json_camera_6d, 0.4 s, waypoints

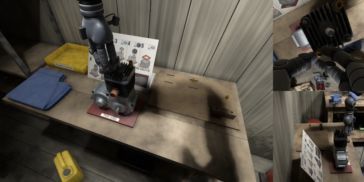R -118 -87 493, -1 68 73, 67 55 -50, 0, tips 0 -13 176, 15 14 178, -15 2 175. Base. Camera 607, 0 -68 -74
{"arm": {"position": [-0.118, -0.087, 0.493], "rotation": [0.740, -0.490, 0.461, 0.673, 0.548, -0.497], "gripper": 0.000, "thumb": [0.000, -0.013, 0.176], "index": [0.015, 0.014, 0.178], "middle": [-0.015, 0.002, 0.175]}, "base": [0.000, 0.000, 0.000]}

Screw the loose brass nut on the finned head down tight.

{"arm": {"position": [-0.119, -0.092, 0.497], "rotation": [0.995, 0.076, -0.062, -0.098, 0.728, -0.678], "gripper": 0.000, "thumb": [0.000, 0.000, 0.170], "index": [0.015, 0.000, 0.173], "middle": [-0.015, 0.000, 0.174]}, "base": [0.000, 0.000, 0.000]}
